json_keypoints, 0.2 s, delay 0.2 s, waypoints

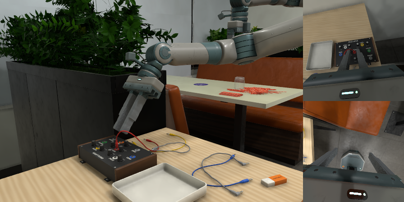R 600 64 261, 0 0 -100, 0 -100 0, 128. L 624 726 101, 3 62 -79, 100 -8 -3, 25. Camera 63 1164 337, 69 -69 -22, -71 -70 -2
{"right": {"points": [600.0, 64.5, 381.4, 599.8, 138.2, 261.2, 599.8, -9.8, 261.6]}, "left": {"points": [620.9, 651.7, 195.6, 646.5, 724.0, 100.6, 601.9, 727.4, 101.7]}}

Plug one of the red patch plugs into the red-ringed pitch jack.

{"right": {"points": [599.4, 64.0, 381.5, 599.4, 137.9, 261.4, 599.4, -10.1, 261.6]}, "left": {"points": [583.6, 593.0, 249.7, 643.4, 662.6, 153.7, 530.0, 671.0, 156.5]}}
